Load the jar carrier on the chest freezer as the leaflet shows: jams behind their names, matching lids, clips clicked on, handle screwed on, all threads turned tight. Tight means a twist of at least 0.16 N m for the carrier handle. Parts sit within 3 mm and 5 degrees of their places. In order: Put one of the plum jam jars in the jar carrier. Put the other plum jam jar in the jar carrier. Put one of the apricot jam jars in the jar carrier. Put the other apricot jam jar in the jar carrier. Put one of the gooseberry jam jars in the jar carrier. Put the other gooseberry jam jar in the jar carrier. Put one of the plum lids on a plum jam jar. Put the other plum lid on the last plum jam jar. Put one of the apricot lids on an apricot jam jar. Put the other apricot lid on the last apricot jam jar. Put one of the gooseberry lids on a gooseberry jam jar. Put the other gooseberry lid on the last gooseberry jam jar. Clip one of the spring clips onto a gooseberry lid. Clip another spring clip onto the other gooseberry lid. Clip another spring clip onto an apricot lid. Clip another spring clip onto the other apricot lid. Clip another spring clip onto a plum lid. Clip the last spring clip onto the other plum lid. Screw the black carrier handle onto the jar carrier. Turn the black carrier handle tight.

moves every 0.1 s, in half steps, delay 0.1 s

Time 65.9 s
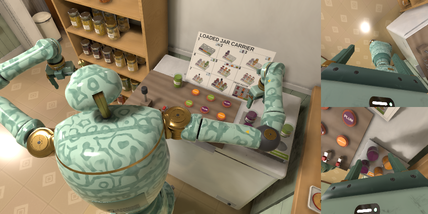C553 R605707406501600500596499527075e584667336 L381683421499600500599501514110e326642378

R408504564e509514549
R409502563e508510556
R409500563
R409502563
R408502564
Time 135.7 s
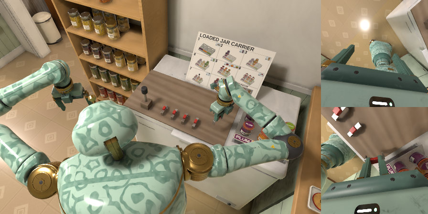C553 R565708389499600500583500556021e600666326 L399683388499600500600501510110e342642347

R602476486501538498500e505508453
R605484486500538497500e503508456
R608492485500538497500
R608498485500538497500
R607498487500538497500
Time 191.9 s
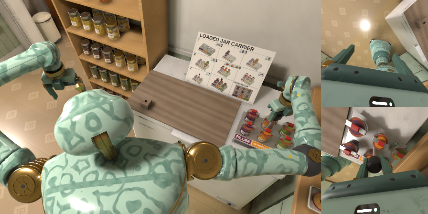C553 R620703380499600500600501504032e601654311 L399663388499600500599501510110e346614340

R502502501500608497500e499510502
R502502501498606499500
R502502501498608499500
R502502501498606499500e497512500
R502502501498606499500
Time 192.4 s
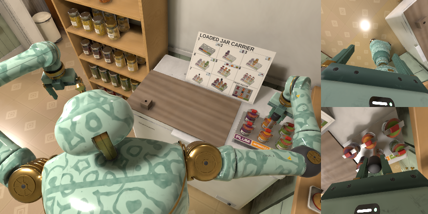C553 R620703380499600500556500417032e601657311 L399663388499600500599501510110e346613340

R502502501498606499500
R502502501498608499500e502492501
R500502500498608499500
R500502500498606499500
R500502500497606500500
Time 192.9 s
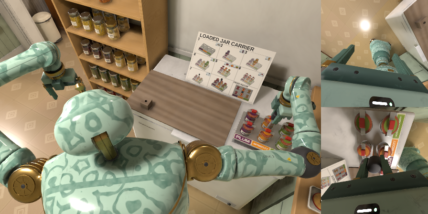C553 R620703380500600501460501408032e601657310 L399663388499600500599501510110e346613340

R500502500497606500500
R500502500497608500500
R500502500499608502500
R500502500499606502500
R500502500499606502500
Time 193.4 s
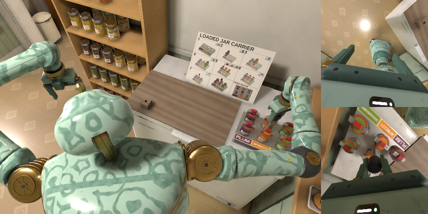C553 R620703380500600500401500485032e601657311 L399663388499600500599501510110e346613340

R500502500499608502500
R500502500500600500500
R500498500500562500500
R500496500
R500492500500504500500
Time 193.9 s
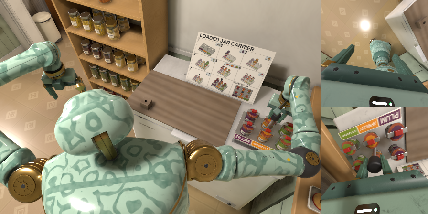C553 R620703380500600500419500559032e601658311 L399663388499600500599501510110e346613340

R500490500
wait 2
R499494502
R499498502500500500513
hold
R500500500
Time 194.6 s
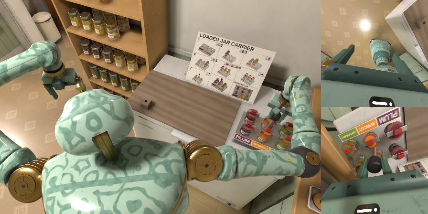C553 R620703380500600500419500559034e601657311 L399663388499600500600501510110e346613340

hold
R501500498500496500500
R500500497500484500500
R497500497500466500500e500502500
R497500497502436501500
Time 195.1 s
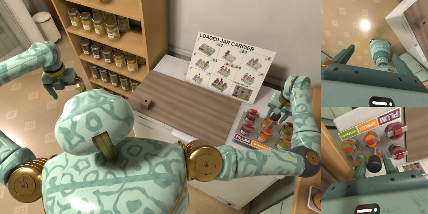C553 R620704380500600499415500552045e601657311 L399663388499600500599501510110e346613340

R498498499502410501500
R501498498500400500500e502492501
R500498500500398500500
R500500500500398500500
R500500500500396500500e500494500
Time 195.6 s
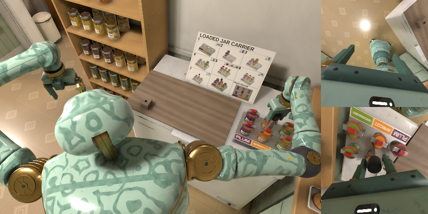C553 R620703380500600500405500469045e601655310 L399663388499600500599501510110e346614340

R500498500500398500500
R501498498500398500500
R500498497500396500500
R498498499502396501500e500498497
R500500500502398501500
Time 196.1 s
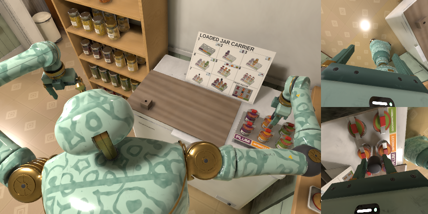C553 R620703380500600499463499407045e601653310 L399663388499600500599501510110e346613340

R501500498500398500500
R500500500500396500500
R500498500502396501500e500496500
R498498499502398501500
R500500497500398500500
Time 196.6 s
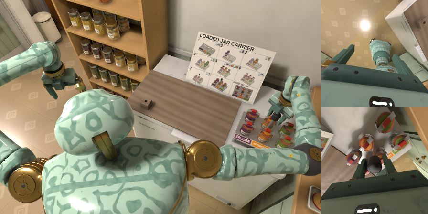C553 R620703380499600500564500423045e601652310 L399663388499600500599501510110e346613340

R501500498500398500500e499498502
R500498500502398501500
R500498500502398501500
R500500497500398500500
R500498500500396500500e499498502
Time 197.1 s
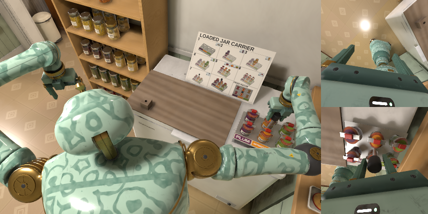C553 R620704380500600499600500509045e601650310 L399663388499600500599501510110e346613340

R500498500502396501500
R500498500502398501500
R500500497500398500500
R498500499500396500500e501498498
R500498500500404500500
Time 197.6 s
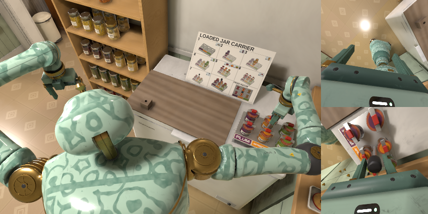C553 R620704380500600500557500582045e601649310 L399663388499600500599501510110e346614340

R500498500500440500500
hold
hold
R500500500500500500474
hold
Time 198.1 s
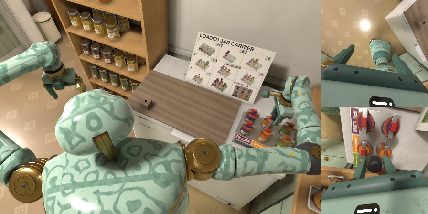C553 R620703380500600500514500599045e601649310 L399663388499600500599501510110e346614340

hold
hold
R500500497500508500500
R500500497500546500500
R500500497500584500500
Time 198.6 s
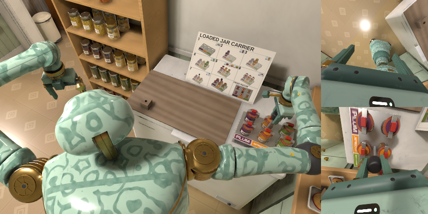C553 R620703380500600500516500599033e601649310 L399663388499600500599501510110e346614340

R500500497500602500500e500510500 Le500498500
R500500497500606500500
R500500497500606500500
R500500497500606500500
R500500497500606500500e499508502
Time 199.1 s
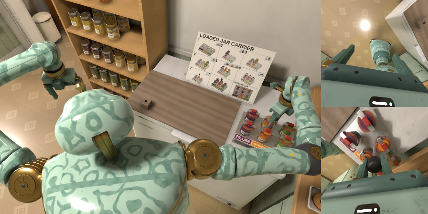C553 R620703380500600500592500540033e601650310 L399663388499600500599501510110e346613340

R500500497500606500500
R500500497500604500500
R500500497498606499500
R500500497498606499500e499508502 Le499500502
R500500497498606499500
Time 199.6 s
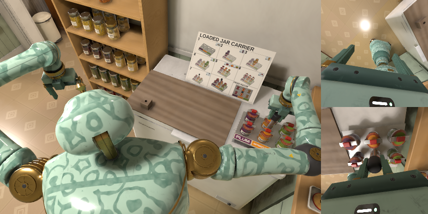C553 R620703380500600500588500453033e601651310 L399663388499600500599501510110e346614340

R498500499498604499500
R498500499498606499500e499506502
R498500499497606500500
R498498499497606500500
R498498499497606500500e497510503
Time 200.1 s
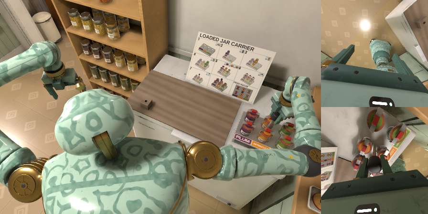C553 R620703380500600500509500400033e601653310 L399663388499600500600501510110e346614340

R498498499497604500500
R498498499497606500500
R498498499499604502500
R498498499499604502500e499510504
R498498499499606502500
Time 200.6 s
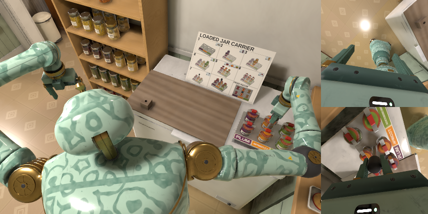C553 R620703380500600500416500447033e601655310 L399663388499600500599501510110e346614340

R498498499499606502500
R498498499499604502500
R498498499499606502500e497514503
R498498499500598500500
R497498500500562500500
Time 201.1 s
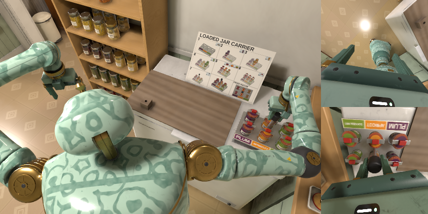C553 R620703380500600500406500533033e601657311 L399663388499600500599501510110e346614340

hold
hold
hold
R498498499500500500513
hold
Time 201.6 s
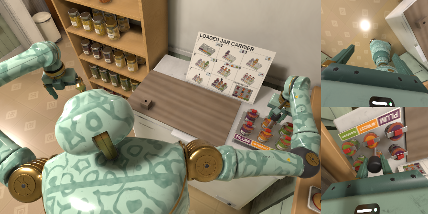C553 R620703380500600500418500558038e601658311 L399663388499600500599501510110e346614340

hold
R500500500
R500500500500476500500
R500500500502434501500
R501500498502404501500
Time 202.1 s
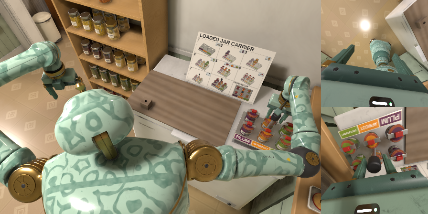C553 R620703380500600500411500546046e601658311 L399663388499600500599501510110e346614340

R501498498500394500500e500496497
R500498500500394500500
R500500500500394500500
R501500498500396500500
R498498499500396500500e500498500
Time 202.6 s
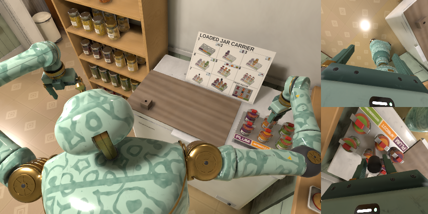C553 R620704380500600500418499443046e601654310 L399663388499600500599501510110e346614340

R498498499500394500500
R500498500502396501500
R501500498502396501500
R501500498500394500500
R500498500500396500500e499500502
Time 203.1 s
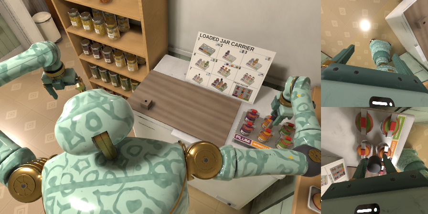C553 R620704380499600500493500400046e601653310 L399663388499600500599501510110e346614340

R500498500500396500500
R498498499502396501500
R500500497502394501500
R501500498500394500500
R500498500500396500500
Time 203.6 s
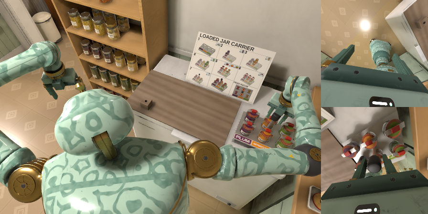C553 R620704380500600499586500448046e601651310 L399663388499600500599501510110e346614340

R500498500502396501500e498500499
R500500500502396501500
R501500498500394500500
R498498499500394500500
R498498499502396501500e500498497
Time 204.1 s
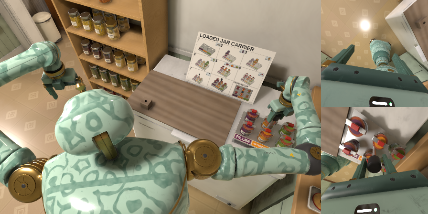C553 R620704380500600499594500535046e601650310 L399663388499600500599501510110e346614340

R500500500502396501500
R500500500500394500500
R501498498500394500500
R500498497500418500500e500502500 Le500498500
R498500499500462500500
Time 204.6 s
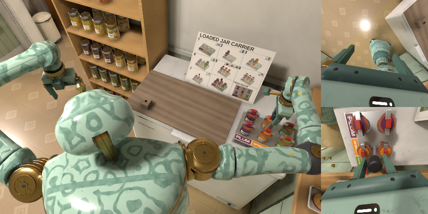C553 R620703380500600500519500598046e601649310 L399663388499600500599501510110e346614340

hold
hold
R500498500500500500474
hold
hold
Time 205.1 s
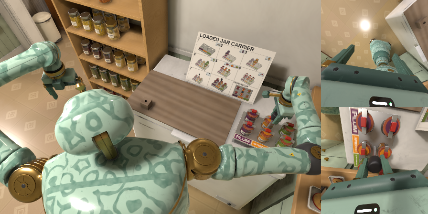C553 R620703380500600500514500599033e601649310 L399663388499600500599501510110e346614340

hold
R500500497500524500500
R500500497500566500500
R500500497500596500500
R500500497500606500500
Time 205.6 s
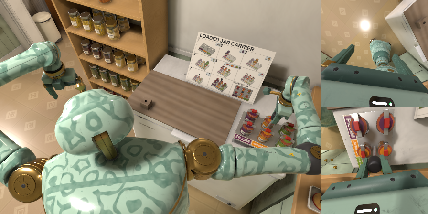C553 R620703380500600500553500585032e601649310 L399663388499600500599501510110e346614340

R500500497500608500500e500508500 Le498500499
R500500497500606500500
R500498497498606499500
R500498497498606499500e496508502
R500498497500606500500
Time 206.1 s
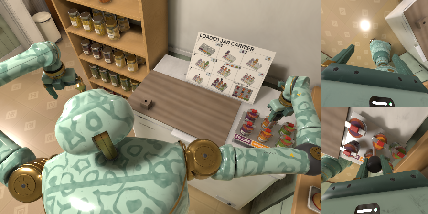C553 R620703380500600500599500510032e601650310 L399663388499600500599501510110e346614340

R500498497500604500500
R500498497498606499500
R500498497498606499500e499506502
R498498499498606499500
R498498499498606499500
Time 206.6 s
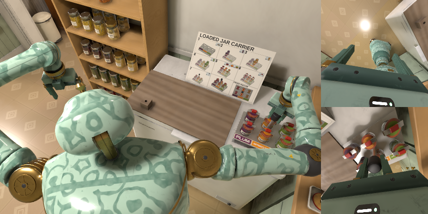C553 R620703380500600500563500422032e601652310 L399663388499600500599501510110e346614340

R498498499498606499500e499508502 Le500498500
R498498499497606500500
R498498499497604500500
R498498499497606500500
R498498499497606500500e497510503
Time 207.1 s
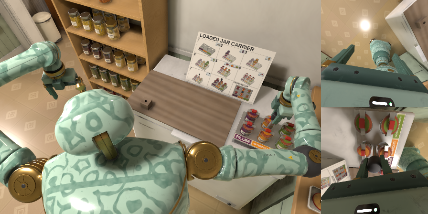C553 R620703380500600500459500409032e601653310 L399663388499600500600501510110e346614340

R498498499497606500500
R498498499499606502500
R498498499499604502500
R498498499499604502500e499510504
R498498499499606502500
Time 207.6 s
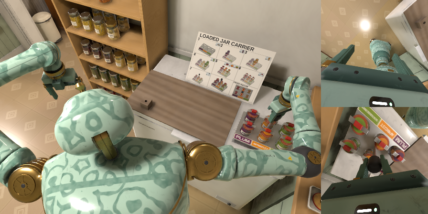C553 R620704380500600500403500475032e601655310 L399663388499600500599501510110e346614340

R497498500500606500500
R497498500500606500500e499508502
R500498500500582500500
R500498500500538500500
hold
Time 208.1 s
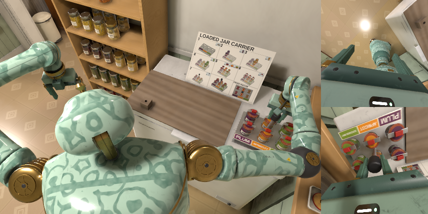C553 R620704380500600500418500557032e601658311 L399663388499600500599501510110e346614340

hold
R500498500500500500513
hold
hold
R498500499
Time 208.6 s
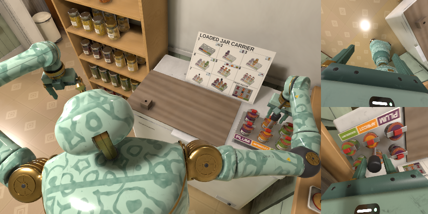C553 R620703380500600500418500558045e601657311 L399663388499600500599501510110e346614340

R498500499500492500500
R498500499500456500500
R500498500502418501500e500498500
R501498498500398500500
R501500498500394500500
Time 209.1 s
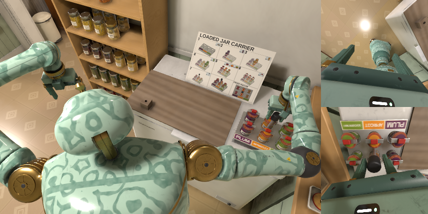C553 R620703380500600500400500509045e601657310 L399663388499600500599501510110e346614340

R498500499500396500500
R498498499500396500500e502494501
R500498500500394500500
R500498500502394501500
R501500498500394500500e500496500
